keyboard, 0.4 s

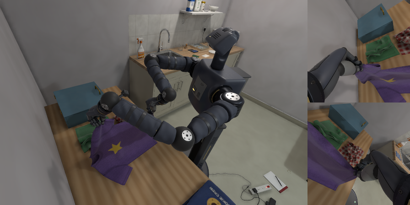R 34 619 675, 0 100 0, -70 0 72, 0, tips 16 37 125, 22 51 126, 6 51 126, -13 47 122, -28 49 109. L -213 549 510, 0 100 0, 83 0 -56, 0, tips 15 -43 125, 23 -54 127, 3 -48 125, -13 -47 122, -27 -49 109. Base. Camera 1690, 5 62 78, 100 -9 0

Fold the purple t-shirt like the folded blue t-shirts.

-
